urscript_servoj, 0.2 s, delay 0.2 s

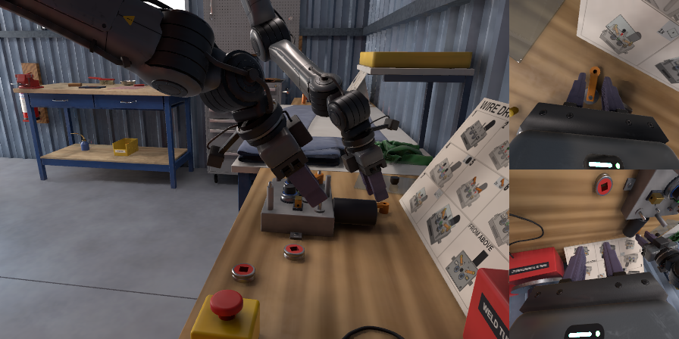R joints -39 39 -9 117 -17 -28 41, 298 -251 157, 54 30 -79, -29 94 16, 34. L joints 20 8 -66 67 5 -64 -102, 451 28 53, 39 12 -91, 29 -96 0, 31. Torso joints 715. Base. Camera 291 -775 359, -15 94 -31, 99 16 0
servoj([-0.6770, 0.6889, -0.1641, 2.0462, -0.2895, -0.4883, 0.7233]) # right
rq_move(163) # right
servoj([0.3545, 0.1428, -1.1538, 1.1691, 0.0797, -1.1249, -1.7837]) # left
rq_move(170) # left
set_torso([0.715])
set_base([0.000, 0.000, 0.0000])

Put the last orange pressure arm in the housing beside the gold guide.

servoj([0.3631, 0.1074, -1.1718, 1.0653, 0.0823, -1.0568, -1.7722]) # left
rq_move(254) # left
set_base([0.000, 0.000, -0.0002])
